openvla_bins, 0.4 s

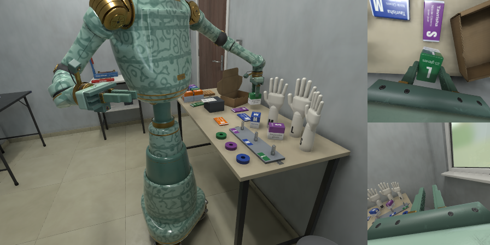R -141 -68 508, 96 7 -28, -29 41 -87, 20. L 490 -197 1336, 6 90 43, -8 -42 90, 50. Base. Camera 525, -5 -90 -43

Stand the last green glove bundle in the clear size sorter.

128 128 128 128 128 128 45 72 112 97 131 179 153 113 128 128 128
